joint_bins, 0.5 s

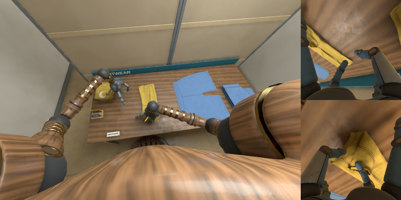R joints 75 31 -132 117 17 -92 63, 397 -73 36, 10 0 -99, 99 0 10, 47, tips 0 -33 179, 146 0 157, 0 33 178, -145 0 158. L joints 54 46 -89 93 61 -80 -54, 653 156 130, 0 -34 -94, 0 94 -34, 35, tips 0 27 179, 146 0 157, 0 -27 179, -145 0 158. Torso joints 545. Base. Camera 98 -9 969, 44 -7 -89, -16 -99 0

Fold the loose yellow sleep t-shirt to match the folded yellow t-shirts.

128 127 125 121 126 135 128 62 128 128 128 128 128 128 128 128 128 128 128 128 128 128 128 128 128 128 128 45 128 128 128 128 128 128 128 128 128 128 128 128 128 128 128 128
